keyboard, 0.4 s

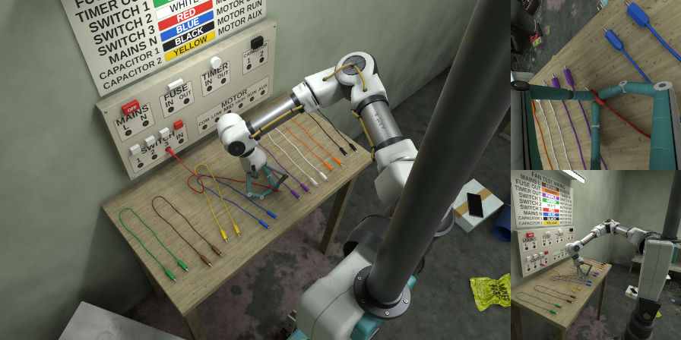R 81 1049 696, 48 86 -17, -80 51 30, 10, tips 0 -10 165, 11 5 166, -11 6 166. Base. Camera 1036, 1 80 60, 100 -1 0

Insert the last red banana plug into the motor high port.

> r18 x10 index -1 0 0
